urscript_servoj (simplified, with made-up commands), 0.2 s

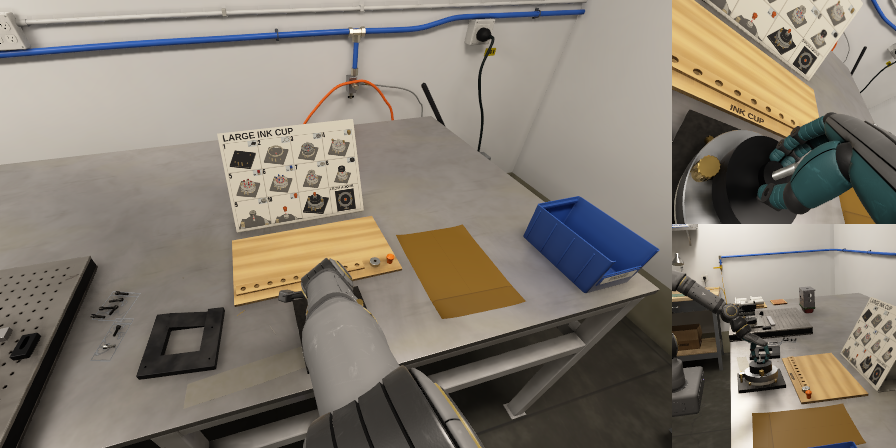R joints 64 -21 73 137 -9 21 49, 415 29 95, 0 0 -100, 88 -47 0, 24, tips 13 20 105, 20 55 106, 5 57 106. Torso joints 579. Base. Camera 21 136 660, 73 -21 -65, -27 -96 0
servoj([1.1117, -0.3724, 1.2720, 2.3888, -0.1571, 0.3626, 0.8581])
rq_move(180)
set_thumb([0.013, 0.020, 0.105])
set_index([0.020, 0.055, 0.106])
set_middle([0.005, 0.057, 0.106])
set_torso([0.579])
set_base([0.000, 0.000, 0.0000])

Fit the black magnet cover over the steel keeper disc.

servoj([1.1108, -0.3726, 1.2709, 2.3887, -0.1567, 0.3630, 0.8575])
rq_move(146)
set_thumb([0.013, 0.014, 0.105])
set_index([0.020, 0.062, 0.106])
set_middle([0.005, 0.064, 0.106])
